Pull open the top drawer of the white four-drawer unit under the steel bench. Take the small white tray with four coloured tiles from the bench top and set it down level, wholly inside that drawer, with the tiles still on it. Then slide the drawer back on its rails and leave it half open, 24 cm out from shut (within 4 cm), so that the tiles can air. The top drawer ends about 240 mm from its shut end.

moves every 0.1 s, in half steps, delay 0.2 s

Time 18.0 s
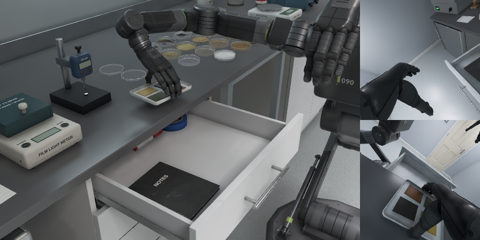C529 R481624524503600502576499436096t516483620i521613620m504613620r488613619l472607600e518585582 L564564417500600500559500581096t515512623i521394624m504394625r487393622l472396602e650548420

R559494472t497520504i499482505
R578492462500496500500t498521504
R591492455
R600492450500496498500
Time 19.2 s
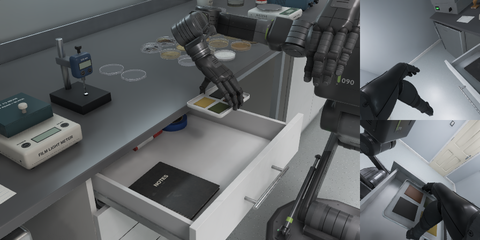C529 R530624499502600503580500441096t515483620i521612620m504613620r488612619l472607600e519585584 L564564417500600500559500581096t515512623i521394624m504394625r487393622l472396602e650548420

R515602493
R504604498
R502600500
R502584500e490498479
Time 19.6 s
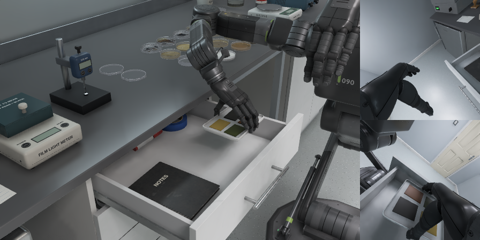C529 R536641496503600502581499441096t515483620i521612620m504613620r488612619l472607600e518586582 L564564416500600500559500581096t515512623i521394624m504394625r487393622l472396602e649548420

R502564500500500502500e490492479
R502544500e492492481
R502530502e493496485
R502518500e495498489
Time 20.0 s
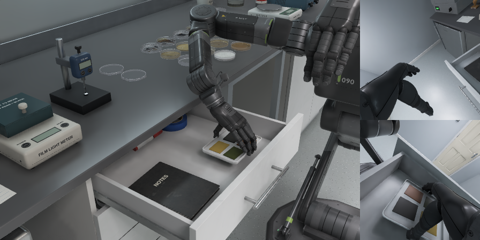C529 R536659496503600502581499441096t515483620i521612620m504613620r488612619l472607600e516585578 L564564417500600500559500581096t515512623i521394624m504394625r487393622l472396602e650548420

R502514500e495500491
R502508500e497500494
Rt499520504m500494501r501493502
hold
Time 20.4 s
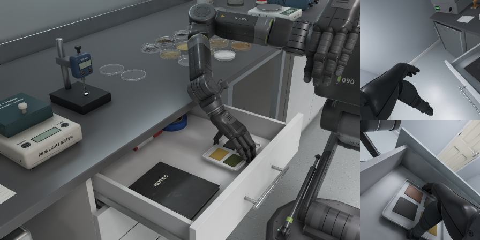C529 R536665496503600502581499441096t515483620i521612620m504613620r488612619l472607600e515585576 L564564416500600500559500581096t515512623i521394624m504394625r487393622l472396602e650548420

hold
R504502500
R502504500
R502502500e497496494
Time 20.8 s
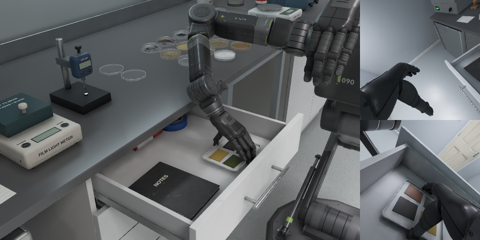C529 R536666496503600502581499441096t515483620i521612620m504613620r488612619l472607600e515585575 L564564417500600500559500581096t515512623i521394624m504394625r487393622l472396602e650548420

Re498496498
hold
hold
Rt499511503i500491503m500497501r500496501
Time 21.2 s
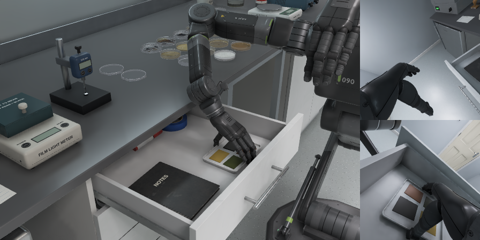C529 R536666496503600502581499441096t516483620i521612620m504613620r488612619l472607600e515584575 L564564417500600500559500581096t515512623i521394624m504394625r487393622l472396602e650548420

Rt499500500i500500501m500500501r500500501
Rt500499499i500501499m500501499r500501499l500501499
Rt500498499i500501499m500502499r500501499l500502499
Rt499498499i500501498m500502498r500502498l500503498
Rt500497499i500502498m500503498r500503498l500503498
Rt500492495i500507496m500508495r500508494l500507493
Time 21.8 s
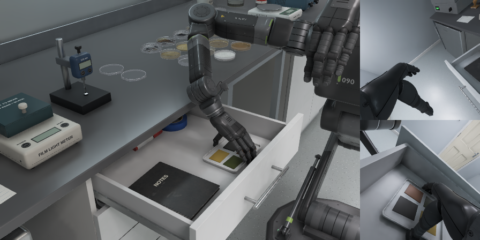C529 R536667496503600502581499441096t516480619i521615618m504615619r488614618l472609599e515584575 L564564416500600500559500581096t515512623i521394624m504394625r487393622l472396602e650548420

Rt500492495m500506497
Rt498495497i500504498
Rt499499498l499505495
R502492500l499503497
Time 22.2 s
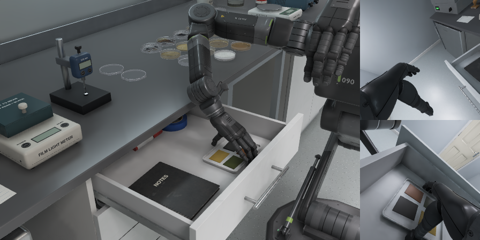C529 R536667496503600502581499441096t516473615i521621615m504621615r488621613l472613596e515584575 L564564417500600500559500581096t515512623i521394624m504394625r487393622l472396602e650548420

R502484502l499503497
R502468502l499503497
R502452500t502499500
R504430496502502502500
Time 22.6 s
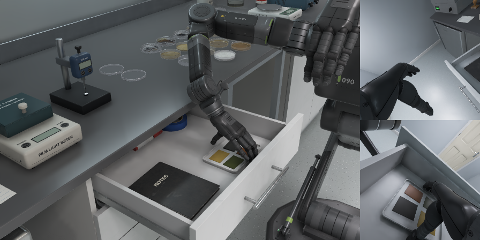C529 R536665496502600502581499441096t513473614i521621615m504622615r488622611l472615594e515584576 L564564416500600500559500581096t515512623i521394624m504394625r487393622l472396602e650548420

R507410491504504504500l499503497
R510400479505506511500
R516398463508504519500
R525404450511504525500
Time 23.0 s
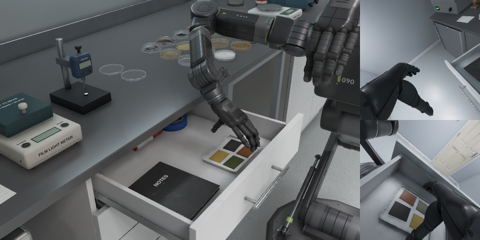C529 R536652495501600503580501440096t515472614i521621615m504622615r488622611l472616594e517583579 L564564417500600500559500581096t515512623i521394624m504394625r487393622l472396602e650548420

R534410443511504527500
R551434439509504525500
R571472437508504519500
R568520447505504513500
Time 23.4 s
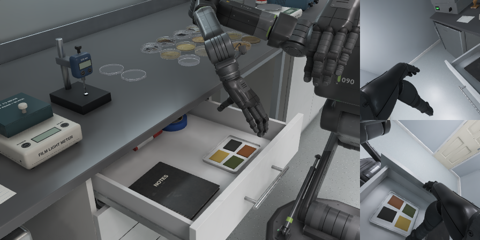C529 R541630485483598511576520438096t515472614i521621615m504622615r488622611l472616593e518562564 L564564416500600500559500581096t515512623i521394624m504394625r487393622l472396602e650548420

R541564470501502506500
R508576497500500502500
R476558520500500500500
R456530536
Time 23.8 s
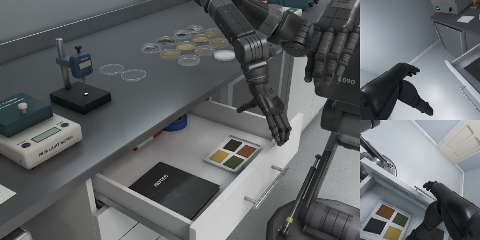C529 R551634476475596515572529437096t515472614i521621615m504622615r488622611l472616593e519554549 L565564416500600500559500581096t515512623i521394624m504394625r487393622l472396602e650548420

R447510543
R443502546500500502500l500502498
R439500546i500495503m500495502r500496502
R448500539i500495502
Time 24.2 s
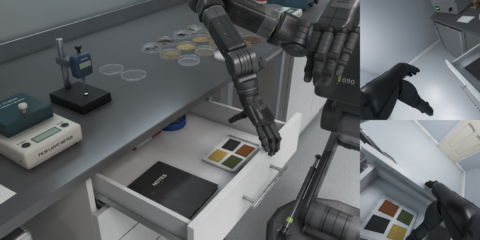C529 R543642482475596515573529437096t515472614i521625612m504626614r488625610l472616593e517562559 L565564416500600500559500581096t515512623i521394624m504394625r487393622l472396602e650548420

R463500528i500495502m500495502r500496502l499503497
R480500518l499502498
Rr500498502
R500498502i500498501
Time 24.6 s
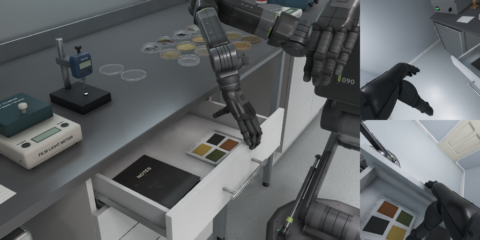C529 R534643488475596514573528437096t515472614i521621614m504623615r488623611l472617592e517566567 L564564417500600500559500581096t515512623i521394624m504394625r487393622l472396602e649548421

hold
Ri500499501
R504494498r499499500
R513488495
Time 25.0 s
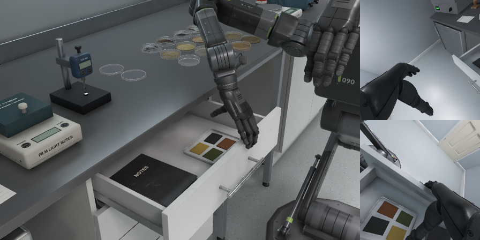C529 R533643489475596515572529437096t515472614i521621614m504622615r488622612l472617592e517567568 L564564416500600500559500581096t515512623i521394624m504394625r487393622l472396602e650548420

R519470490500500498500
R522444486496500496500i500501500m500500501r500501499
R517418488493500491500i500502499m500502499
R513402493491500487500m500502499
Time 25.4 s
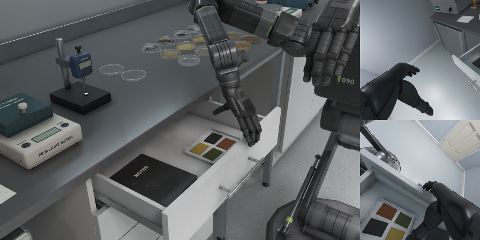C529 R536637487476596514573527437096t515472614i521620615m504620616r487621612l472617592e517564567 L564564416500600500559500581096t515512623i521394624m504394625r487393622l472396602e650548420

R506400497491500485500
R504406498493500485500
R504426498495500487500
R504448498497500492500
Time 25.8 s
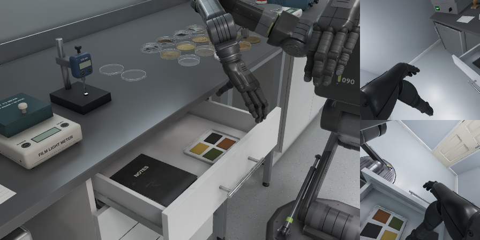C529 R537619486484598508575517436096t515472614i521622614m504622615r487622611l472617592e519563571 L564564417500600500559500581096t515512623i521394624m504394625r487393622l472396602e650548420

R504472500
R502488500
R502496500500500500500
hold
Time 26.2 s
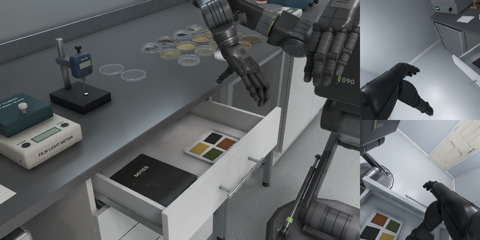C529 R538610486490599506576512436096t515472614i521622614m504622615r487622611l472617592e520562572 L564564416500600500559500581096t515512623i521394624m504394625r487393622l472396602e650548420

hold
hold
hold
R504500500
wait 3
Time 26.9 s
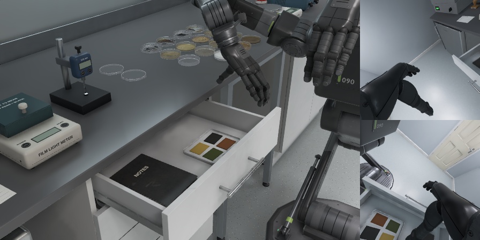C529 R538610486490599506576512436096t515472614i521622614m504622615r487622611l472617592e520562572 L564564417500600500559500581096t515512623i521394624m504394625r487393622l472396602e650548420

hold
hold
hold
hold
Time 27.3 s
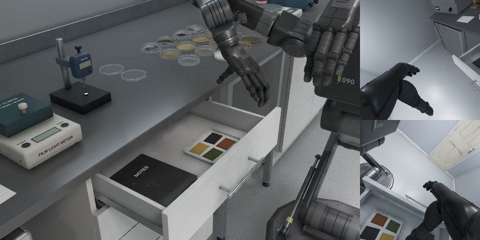C529 R538610486490599506576512436096t515472614i521622614m504622615r487622611l472617592e520562572 L564564417500600500559500581096t515512623i521394624m504394625r487393622l472396602e650548420

hold
hold
hold
hold
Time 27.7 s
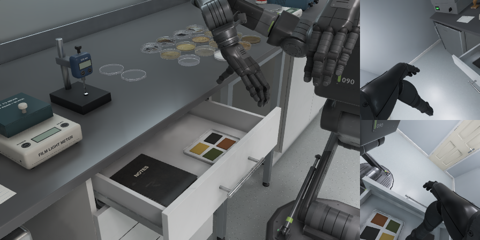C529 R538610486490599506576512436096t515472614i521622614m504622615r487622611l472617592e520562572 L564564416500600500559500581096t515512623i521394624m504394625r487393622l472396602e650548420

done
